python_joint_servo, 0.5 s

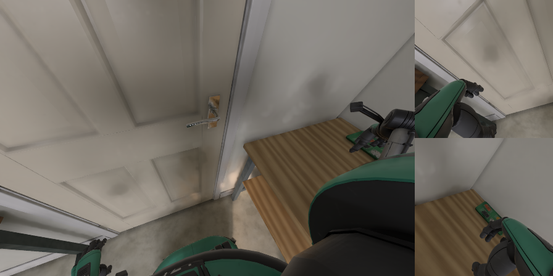R joints 1 22 63 114 3 -91 18, 232 -687 942, 3 -8 -100, 25 -97 9, 49, tips 15 15 124, 24 78 125, 6 79 126, -10 40 66, -21 39 60. L joints -45 22 -4 114 -37 -27 67, 254 293 645, 17 5 -98, -95 -26 -18, 77, tips 15 -13 124, 21 -106 124, 4 -106 126, -13 -107 121, -21 -38 54. Torso joints 275. Base. Head -20 42. Camera 119 -28 1329, 63 -25 -74, -34 -94 3
right.servo_j([0.015, 0.392, 1.104, 1.985, 0.059, -1.586, 0.309])
right.gripper.move(0.049)
right.move_thumb(0.015, 0.015, 0.124)
right.move_index(0.024, 0.078, 0.125)
right.move_middle(0.006, 0.079, 0.126)
right.move_ring(-0.010, 0.040, 0.066)
right.move_little(-0.021, 0.039, 0.060)
left.servo_j([-0.782, 0.386, -0.063, 1.990, -0.653, -0.477, 1.168])
left.gripper.move(0.077)
left.move_thumb(0.015, -0.013, 0.124)
left.move_index(0.021, -0.106, 0.124)
left.move_middle(0.004, -0.106, 0.126)
left.move_ring(-0.013, -0.107, 0.121)
left.move_little(-0.021, -0.038, 0.054)
torso.move(0.275)
base.move(0.000, 0.000, 0.000)
head.move(-0.352, 0.741)

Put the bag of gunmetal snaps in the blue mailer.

right.servo_j([0.014, 0.391, 1.105, 1.990, 0.059, -1.590, 0.309])
left.servo_j([-0.783, 0.386, -0.061, 1.990, -0.653, -0.475, 1.169])
left.move_thumb(0.015, -0.014, 0.124)
left.move_index(0.020, -0.106, 0.124)
left.move_middle(0.003, -0.106, 0.125)
left.move_ring(-0.012, -0.106, 0.122)
base.move(0.066, -0.120, 0.000)
